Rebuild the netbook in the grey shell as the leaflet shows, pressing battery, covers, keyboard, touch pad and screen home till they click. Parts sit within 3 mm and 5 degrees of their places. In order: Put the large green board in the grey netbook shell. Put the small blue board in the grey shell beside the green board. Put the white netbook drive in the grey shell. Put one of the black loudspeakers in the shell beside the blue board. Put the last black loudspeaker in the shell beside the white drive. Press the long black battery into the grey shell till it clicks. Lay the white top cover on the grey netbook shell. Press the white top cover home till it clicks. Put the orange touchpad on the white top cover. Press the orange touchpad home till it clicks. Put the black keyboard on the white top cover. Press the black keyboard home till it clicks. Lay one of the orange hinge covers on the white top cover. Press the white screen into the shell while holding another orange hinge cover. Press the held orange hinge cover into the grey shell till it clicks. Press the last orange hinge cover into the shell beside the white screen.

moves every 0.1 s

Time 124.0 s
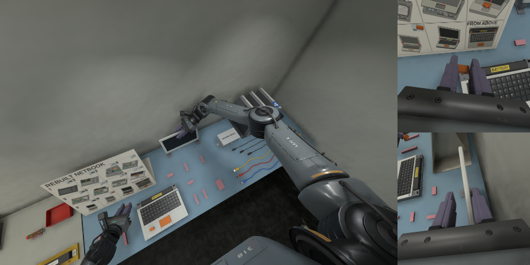C562 R463681340429558460456509589023e555600313 L406692246489574566599501516023e383594146

R501504495498499503469
hold
hold
hold
hold
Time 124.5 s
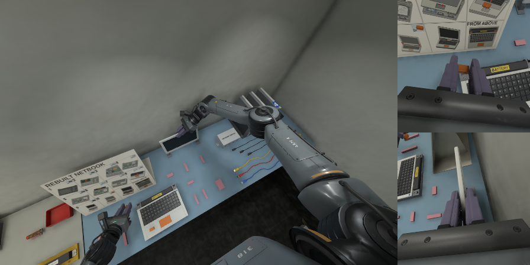C562 R463681340430558459456509589013e555600313 L406692246489574566599500516023e383594146

L508501490502498500500
L517502480504496500500
L527504470507495501500
L532504465509493502500
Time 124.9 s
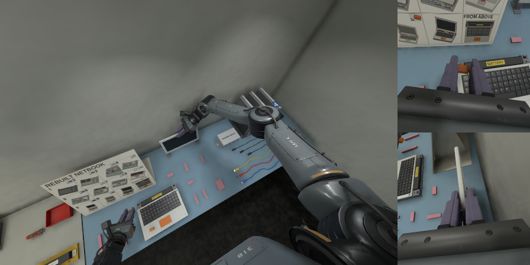C562 R463681340430558459456509589013e555600313 L413693239485570570598500521023e385597143

L533504462509492503500
L530504464508493503500
L523503471506494503500
R501503496 L516502480504495502500
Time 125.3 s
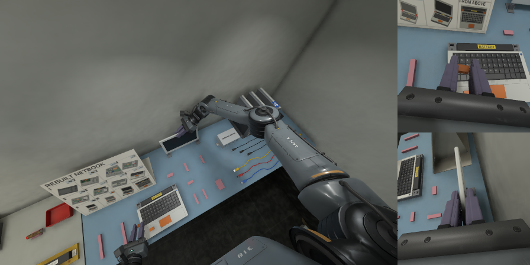C562 R463681340430558459456509589013e555600313 L426694224475561575595500531023e396608135

R500500498499500502500 L509501489
R500496500500500500500 L503501496501500500500
R500488502
R500481502
